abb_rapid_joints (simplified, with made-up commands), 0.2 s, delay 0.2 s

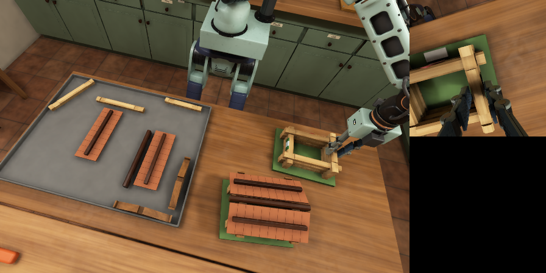R joints -36 52 21 72 -19 59 -120, 442 455 91, 0 0 -100, 2 100 0, 26. Torso joints 414. Base. Camera 840 53 671, -49 -5 -87, -23 97 8
MoveAbsJ [-35.9,52.4,20.9,71.8,-19.3,59.2,-119.5], v10, fine, tool0;
g_MoveTo 26.0;
Set_torso [414.2];
Set_base [0.0,0.0,0.0];

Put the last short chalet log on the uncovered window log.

MoveAbsJ [-35.2,49.7,21.5,72.1,-18.6,61.6,-119.5], v150, fine, tool0;
